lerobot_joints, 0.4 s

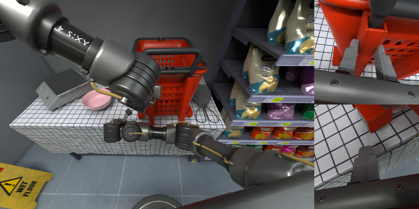R joints 49 -6 -77 83 -6 -110 -76, 562 35 70, 65 -36 -67, -49 -87 -2, 0. L joints 127 -10 -112 118 -67 -34 23, 532 -68 325, 79 -27 -54, -31 -95 1, 27. Torso joints 705. Camera 130 -17 642, 68 -14 -72, -21 -98 0
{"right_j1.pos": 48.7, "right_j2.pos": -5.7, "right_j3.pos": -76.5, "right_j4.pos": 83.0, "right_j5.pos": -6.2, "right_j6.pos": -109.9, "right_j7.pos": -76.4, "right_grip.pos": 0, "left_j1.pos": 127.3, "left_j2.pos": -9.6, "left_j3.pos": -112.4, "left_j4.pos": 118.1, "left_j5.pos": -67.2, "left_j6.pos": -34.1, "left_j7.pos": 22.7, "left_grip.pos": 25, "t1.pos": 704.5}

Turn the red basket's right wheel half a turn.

{"right_j1.pos": 45.4, "right_j2.pos": 12.3, "right_j3.pos": -84.1, "right_j4.pos": 110.8, "right_j5.pos": -6.5, "right_j6.pos": -106.5, "right_j7.pos": -77.8, "right_grip.pos": 0, "left_j1.pos": 127.7, "left_j2.pos": -9.8, "left_j3.pos": -112.2, "left_j4.pos": 118.1, "left_j5.pos": -67.7, "left_j6.pos": -33.6, "left_j7.pos": 23.5, "left_grip.pos": 0, "t1.pos": 704.5}
